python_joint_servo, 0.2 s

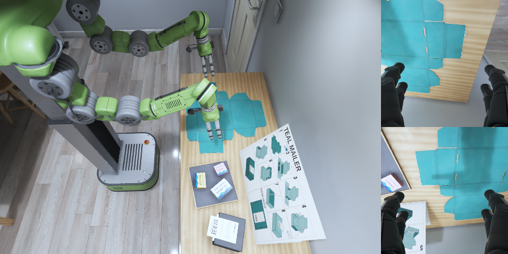R joints 1 5 62 51 54 -131 -41, 615 -180 1038, 24 10 -97, -1 99 10, 126, tips 18 -74 147, 18 74 147, -18 74 147, -18 -74 147. L joints 1 6 62 50 54 -131 -41, 615 180 1038, 24 -10 -97, 1 99 -10, 126, tips 18 74 147, 18 -74 147, -18 -74 147, -18 74 147. Torso joints 784. Base. Camera 495 -696 1867, 1 51 -86, 100 -3 -1
right.servo_j([0.016, 0.090, 1.084, 0.886, 0.935, -2.281, -0.719])
right.gripper.move(0.126)
right.move_thumb(0.018, -0.074, 0.147)
right.move_index(0.018, 0.074, 0.147)
right.move_middle(-0.018, 0.074, 0.147)
right.move_ring(-0.018, -0.074, 0.147)
left.servo_j([0.015, 0.099, 1.080, 0.878, 0.937, -2.286, -0.716])
left.gripper.move(0.126)
left.move_thumb(0.018, 0.074, 0.147)
left.move_index(0.018, -0.074, 0.147)
left.move_middle(-0.018, -0.074, 0.147)
left.move_ring(-0.018, 0.074, 0.147)
torso.move(0.784)
base.move(0.000, 0.000, 0.000)

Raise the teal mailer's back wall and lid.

right.servo_j([0.016, 0.087, 1.096, 0.885, 0.942, -2.293, -0.711])
left.servo_j([0.014, 0.098, 1.091, 0.877, 0.946, -2.299, -0.706])
torso.move(0.757)
